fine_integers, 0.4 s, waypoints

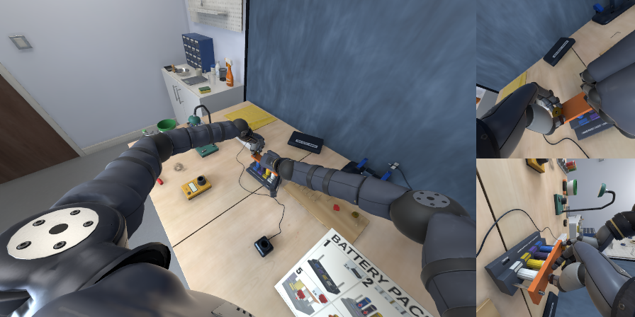R 646 146 115, 67 -8 -74, 12 99 0, 2, tips 15 35 124, 16 59 125, 6 44 74, -10 40 66, -21 39 59. L 688 246 115, 0 0 -100, -96 29 0, 13, tips 20 -33 124, 24 -61 125, 5 -62 125, -11 -43 56, -22 -42 51. Base. Head 29 46. Camera 119 39 686, 61 33 -71, 48 -88 0
64623,14568,11463,1471,23965,-503,171,1459,3453,12448,1571,5858,12547,638,4390,7439,-969,4004,6626,-2133,3891,5946,68760,24617,11548,18707,-25239,-76,1321,2031,-3321,12393,2409,-6116,12548,479,-6167,12463,-1055,-4266,5588,-2200,-4163,5062,0,0,0,4983,7978

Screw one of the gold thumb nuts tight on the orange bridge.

64645,14476,10695,1554,24139,-531,218,1770,3445,12523,1573,6113,12568,632,4370,7462,-969,4037,6577,-2085,3884,5925,68810,24441,11377,17416,-26025,-104,49,1232,-6218,11036,2145,-4432,11881,575,-4944,11850,-1062,-4233,5607,-2124,-4071,5117,0,1,4,4982,7976
